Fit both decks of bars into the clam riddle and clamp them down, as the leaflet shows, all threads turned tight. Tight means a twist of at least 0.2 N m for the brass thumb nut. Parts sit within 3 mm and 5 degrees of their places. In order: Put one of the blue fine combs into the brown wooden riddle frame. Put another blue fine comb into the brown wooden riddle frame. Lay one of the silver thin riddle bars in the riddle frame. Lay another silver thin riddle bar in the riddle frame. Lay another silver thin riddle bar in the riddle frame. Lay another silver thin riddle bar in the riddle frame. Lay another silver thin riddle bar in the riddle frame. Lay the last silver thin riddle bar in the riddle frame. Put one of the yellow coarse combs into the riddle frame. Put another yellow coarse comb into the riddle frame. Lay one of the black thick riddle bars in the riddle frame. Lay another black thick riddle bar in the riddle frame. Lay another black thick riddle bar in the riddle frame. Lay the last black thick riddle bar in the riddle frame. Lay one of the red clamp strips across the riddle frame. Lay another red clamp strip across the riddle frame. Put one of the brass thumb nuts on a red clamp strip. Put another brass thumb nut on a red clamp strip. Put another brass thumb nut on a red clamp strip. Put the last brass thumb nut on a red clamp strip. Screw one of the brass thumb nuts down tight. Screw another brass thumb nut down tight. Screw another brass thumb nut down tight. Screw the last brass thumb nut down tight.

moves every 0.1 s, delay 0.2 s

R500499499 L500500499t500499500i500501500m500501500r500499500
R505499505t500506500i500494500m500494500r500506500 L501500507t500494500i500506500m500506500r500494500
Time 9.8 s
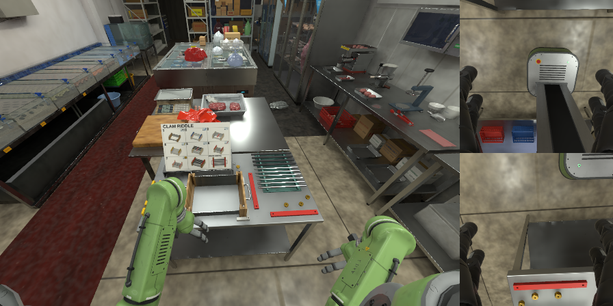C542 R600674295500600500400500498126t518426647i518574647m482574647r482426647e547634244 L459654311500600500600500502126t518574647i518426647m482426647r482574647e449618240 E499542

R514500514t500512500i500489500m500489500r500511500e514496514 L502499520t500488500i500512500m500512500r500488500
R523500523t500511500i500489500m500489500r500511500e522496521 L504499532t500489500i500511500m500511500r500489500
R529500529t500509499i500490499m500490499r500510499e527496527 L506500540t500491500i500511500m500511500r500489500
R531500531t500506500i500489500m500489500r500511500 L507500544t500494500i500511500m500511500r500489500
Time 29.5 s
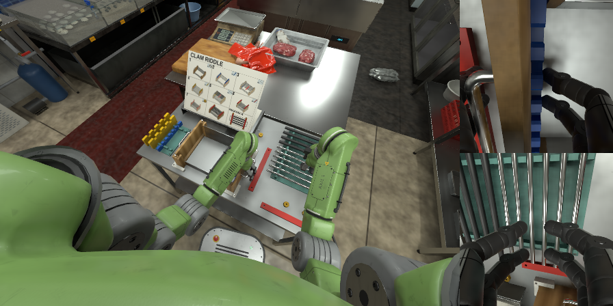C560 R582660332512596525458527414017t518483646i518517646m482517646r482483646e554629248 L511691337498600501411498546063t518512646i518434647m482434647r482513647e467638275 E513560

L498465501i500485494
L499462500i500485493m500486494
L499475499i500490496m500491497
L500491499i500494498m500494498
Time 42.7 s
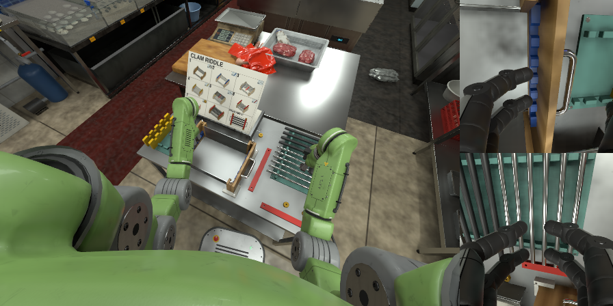C560 R582661332512596525458527414017t518483646i518517646m482517646r482483646e554630248 L449675369485599508412484545094t518598633i518488646m482488646r482592637e455630289 E513560

L500487499r500500499
Lr500501499
Lr500500499
hold
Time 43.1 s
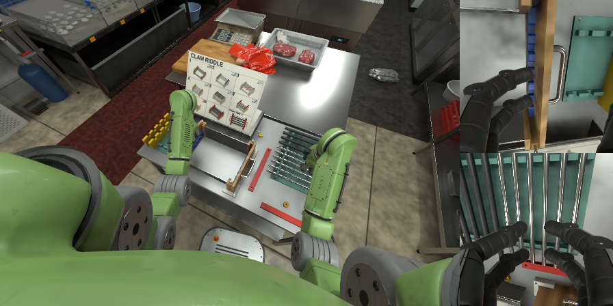C560 R582661332512596525458527414017t518483646i518517646m482517646r482483646e554630248 L448668370485599507412484545094t518598633i518488646m482488646r482595636e455627291 E513560

Lt500492506i500495501m500495501r500487508
R499505495501500500500 L491497503500500499500t500469513m500495500r500473511
R497513490502500499500 L479495509500500498500t500466512r500470509
R494522484503501498500 L466497515499500497500i500498500m500498500r500479504
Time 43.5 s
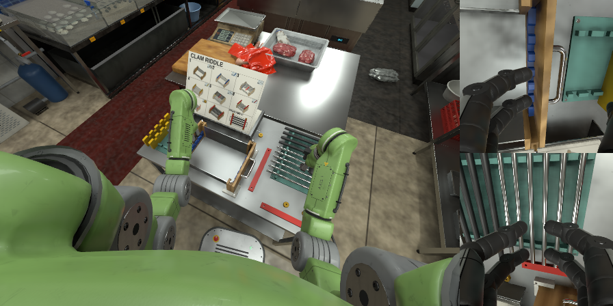C560 R582661332512596525458528414017t518483646i518517646m482517646r482483646e554630248 L448668370486599506412484545091t518593637i518486646m482486647r482588639e455627291 E513560

R491529480504501498500 L456503519498500496500t500486501r500486501
R491533478504500498500 L450506522498500495500t500486500r500486501
R492533478504500498500 L449507523499500495500t500484500r500487500
R493528481504501498500 L449506523499500496500t500483500r500488500
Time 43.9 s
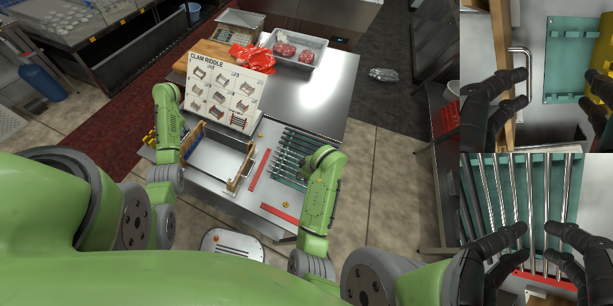C560 R579672325514595529458532415018t518483646i518517646m482517646r482483646e550634238 L432668377491600504411490545060t518559647i518483647m482483647r482559646e449624299 E513560

R495520485503501499500 L450506522499500496500t500486500r500488500
R497511491 L457505519499500497500t500488500r500488500
L467504514500500498500t500488500r500488500
L481501508501500499500t500488500r500488500
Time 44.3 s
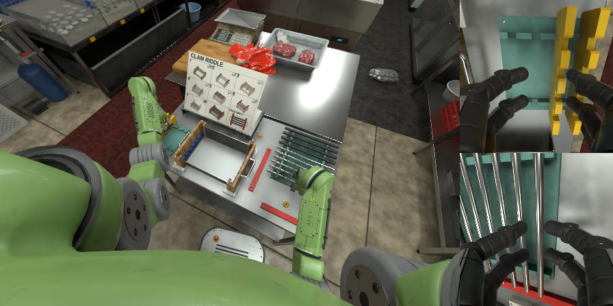C560 R577683318517593533458537417018t518483646i518517646m482517646r482483646e547637224 L409672388499600500411499545038t518537647i518483647m482483647r482541647e435614315 E513560

R501500499 Lt500488500r500488500
L500499499t500488500r500488500
Lt500494500r500488500
Li500501500m500501500r500495500
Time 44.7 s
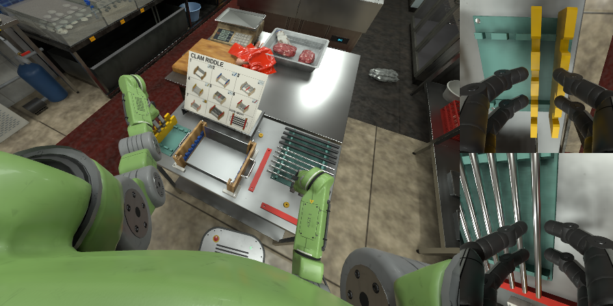C560 R577683318517593533458537417018t518483646i518517646m482517646r482483646e547637223 L404673390500600500411500545024t518523647i518483647m482483647r482529647e431611318 E513560

R501501500 Lt500493497i500510496m500510496r500491497
R502509502 Lt500498500i500499500m500499500r500496500
R504517504 L501499499t500497499i500504499m500504499r500495499
R505520506501500499500 Lt500502501i500495502m500495502r500500501
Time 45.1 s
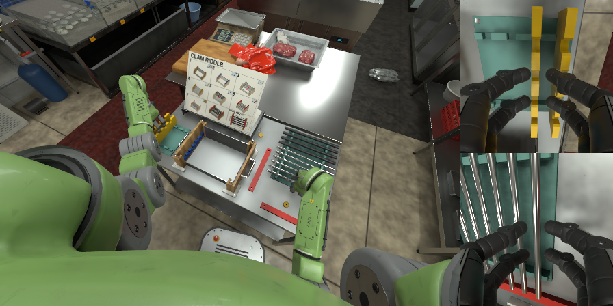C560 R577684318517593533458537417018t518483646i518517646m482517646r482483646e547637224 L404673390500600500411500545011t518515645i518488645m482488645r482517645e431611318 E513560

R505518505
R503510502
R501503500
hold
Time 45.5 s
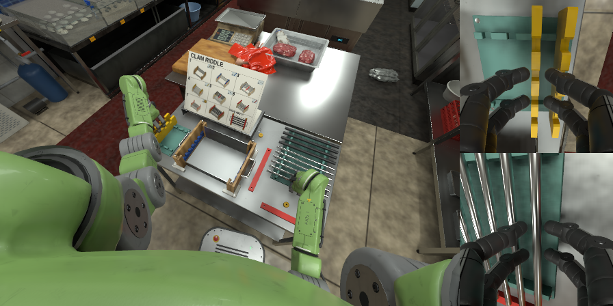C560 R579692321517593533458538417018t518483646i518517646m482517646r482483646e547638225 L404673390500600500411500545016t518517646i518484647m482484646r482517646e431611317 E513560

hold
Rt500502500i500498500m500498500r500502500
Rt500505500i500495500m500495500r500505500
hold
Rt500502499i500496499m500496499r500504499
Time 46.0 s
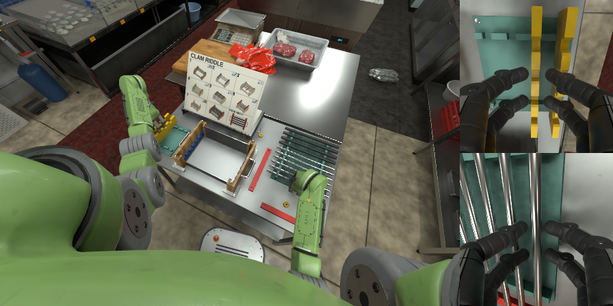C560 R579692321518592534458538417016t518484646i518516646m482516646r482484646e547638225 L404673390500600500411500545017t518517646i518483647m482484647r482517646e431611317 E513560

Rt500508496i500487494m500487494r500513494
Rt500514493i500479490m500480490r500520490
Rt500515493i500479489m500478489r500522489
Rt500517492i500477488m500476488r500524487
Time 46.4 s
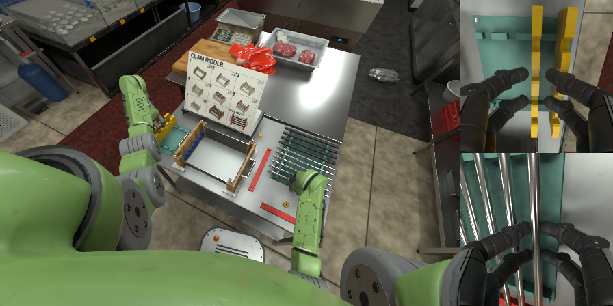C560 R579692321518592534458538417007t518488645i518511645m482511645r482488646e547638225 L404673390500600500411500545017t518517646i518483647m482484647r482517646e431611317 E513560

Rt500517492i500476488r500525487
hold
Rr500524487
R500497499t500516492i500477488m500477488r500523488
R499487500
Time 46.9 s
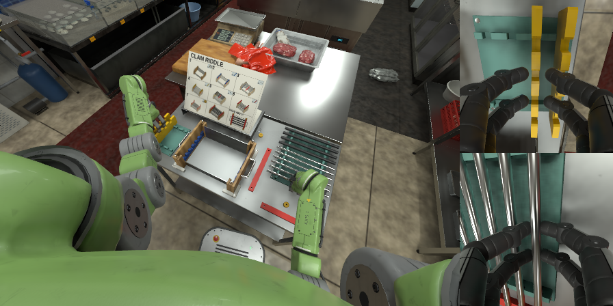C560 R579692321518592534458538418006t518489645i518511645m482511645r482489645e547638225 L404673390500600500411500545017t518517646i518483647m482484647r482517646e431611317 E513560

R496476502t500515493i500478489m500478489r500522489
R485468508501500500500
R473465514503500499500
R467465518504500498500
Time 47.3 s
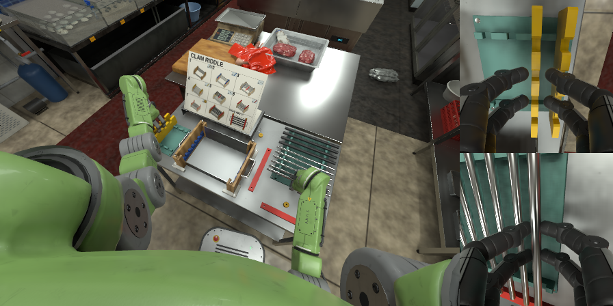C560 R578687321518592534458538418006t518489645i518511645m482511645r482489645e547638226 L404673390500600500411500545017t518517646i518483647m482484647r482517646e431611317 E513560

R465468520504500498500
R462472521504500498500i500479489
R460478522505500498500
R458485524505499498500
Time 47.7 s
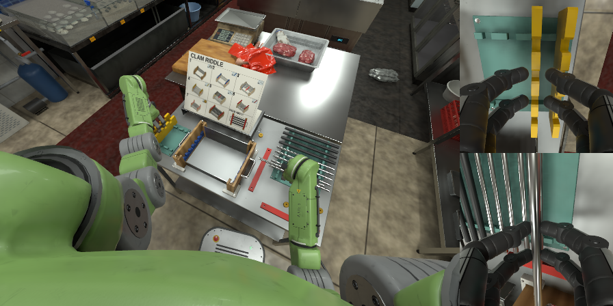C560 R564672329520590539459544420006t518489645i518511645m482511645r482489645e550636231 L404673390500600500411500545017t518517646i518483647m482484647r482517646e431611317 E513560

R456492525505499499500
R455495525506500499500
R456497524506500498500
R455498524505499498500
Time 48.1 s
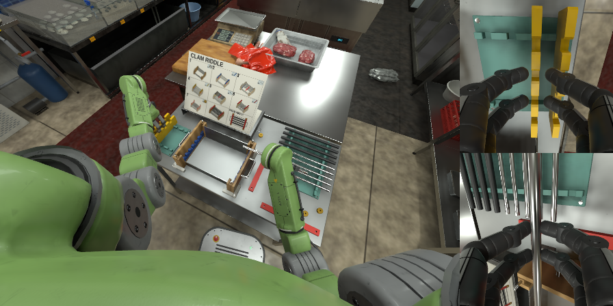C560 R546665340524586545461551423006t518489645i518511645m482511645r482489645e548636241 L404673390500600500411499545017t518517646i518483647m482484647r482517646e431611317 E513560

R455500524505499498500
R456501525506499498500
R456503525506499498500
R456505525506500498500
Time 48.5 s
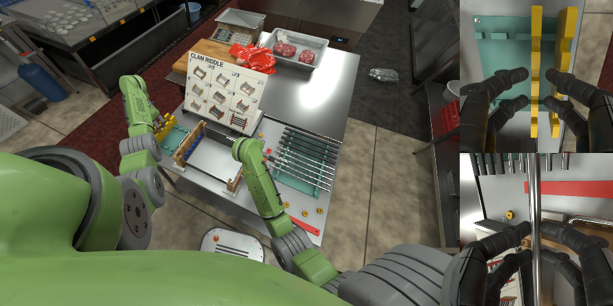C560 R524664353527581552464559428006t518489645i518511645m482511645r482489645e539634255 L404673390500600501411499545017t518517646i518483647m482484647r482517646e432611317 E513560

R456505525506500498500m500479490
R456505524506499498500
R458505523505499498500
R466505519504499499500
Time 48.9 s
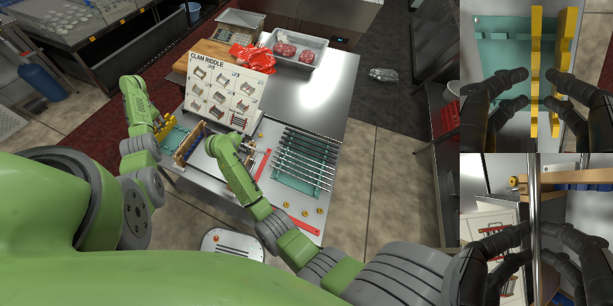C560 R507666363531576558466565433006t518489645i518511645m482511645r482489645e530632264 L404673390500600501411499545017t518517646i518483647m482483647r482517646e432611317 E513560

R476503513503499500500
R488501506502499500500
hold
hold
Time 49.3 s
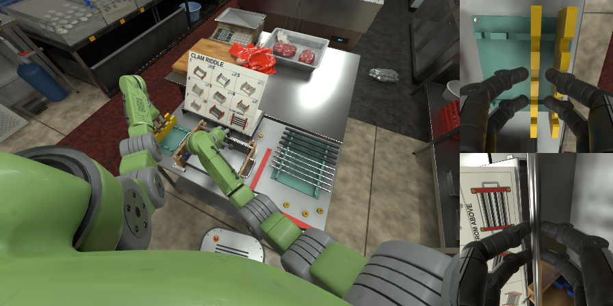C560 R492668372533571562468570436006t518489645i518511645m482511645r482489645e520626272 L405673390500600500411500545017t518517646i518483647m482484647r482517646e432611317 E513560

hold
hold
hold
R501507499
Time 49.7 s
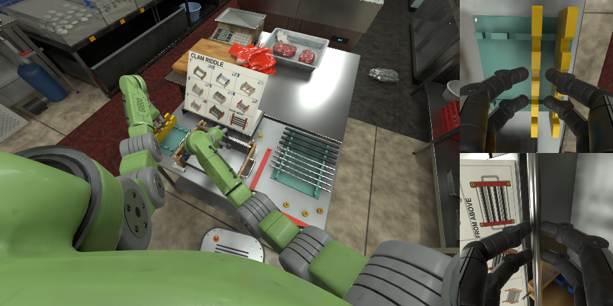C560 R490668372532571563468571437006t518489645i518511645m482511645r482489645e519626273 L405673390500600501411500545017t518517646i518483647m482483647r482517646e432611317 E513560

R501514499
R502515498
R502514498
R501518499
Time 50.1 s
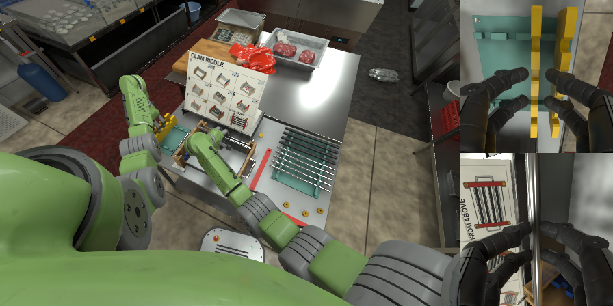C560 R490672372532571563468571437006t518489645i518511645m482511645r482489645e519626273 L405673390500600500411500545017t518517646i518483647m482484647r482517646e432611317 E513560

R500524499
R500527498
R500527498
R501521498
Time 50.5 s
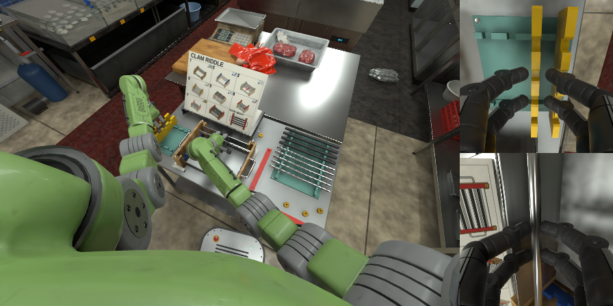C560 R491680372533571563468571437006t518489645i518511645m482511645r482489645e519627273 L405673390500600501411500545017t518517646i518483647m482484647r482517646e432611317 E513560

R501513499
R501506499
R501501498
R501499498500500501500
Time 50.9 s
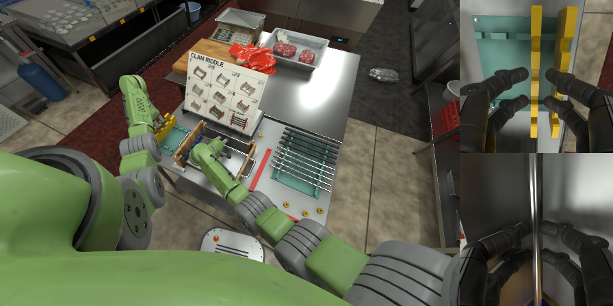C560 R491690372533571563468571437006t518489645i518511645m482511645r482489645e518627274 L405673390500600500411500545017t518517646i518483647m482484647r482517646e432611317 E513560

hold
hold
Rt500511495i500484493m500484493r500516493
Rt500504499i500494498m500494498r500506498
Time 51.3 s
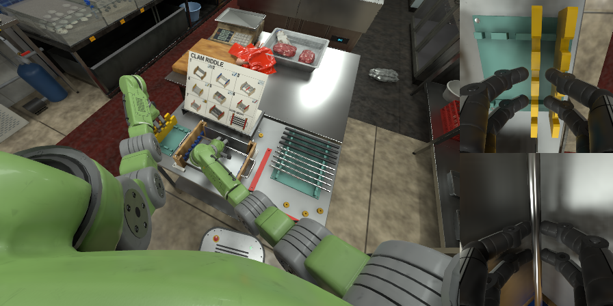C560 R491690372532571563468570437006t518489645i518511645m482511645r482489645e518627274 L405673390500600500411500545017t518517646i518483647m482483647r482517646e432611317 E513560

Rt500499500i500501500m500501500r500499500
Rt500499500i500501500m500501500
Rt500499500i500502500m500502500r500499500
Rt500499500
Rt500499499r500499499
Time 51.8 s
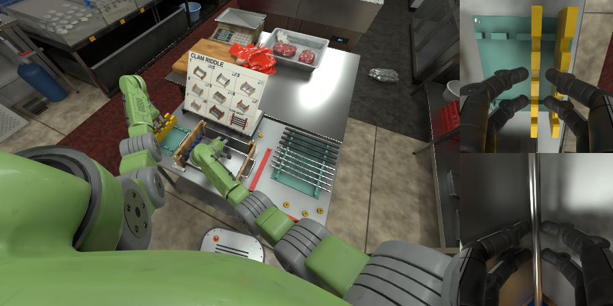C560 R491690372532571563468570437010t518487646i518513646m482513646r482487646e518627274 L405673390500600500411500545017t518517646i518483647m482483647r482517646e432611317 E513560

hold
R501498498
R500489492i500501500m500501500
R501479486r500499501
